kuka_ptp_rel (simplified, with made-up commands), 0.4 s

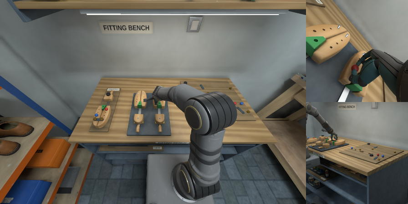R joints -13 16 7 114 -45 19 59, 508 139 55, 1 0 -100, 100 0 1, 7, tips 16 25 90, 15 52 92, 5 38 53. Torso joints 474. Base. Head 0 49. Camera 16 159 623, 65 0 -76, 0 -100 0

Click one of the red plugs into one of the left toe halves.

PTP_REL {A1 -0.91, A2 0.80, A3 -1.02, A4 0.18, A5 -1.62, A6 -0.82, A7 1.82}
GRIP(0.0)
